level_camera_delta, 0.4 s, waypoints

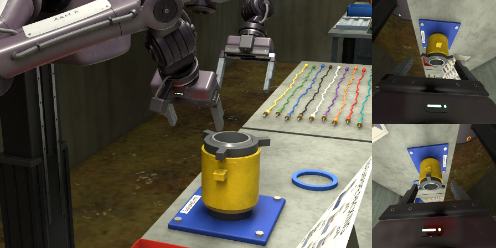R 18 309 1007, 21 82 53, -93 0 37, 85. L 137 309 1306, -21 82 -53, 93 0 -36, 110. Camera 583, 0 30 95, 100 0 0

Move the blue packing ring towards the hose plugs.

R500516500500500499500 L500517500
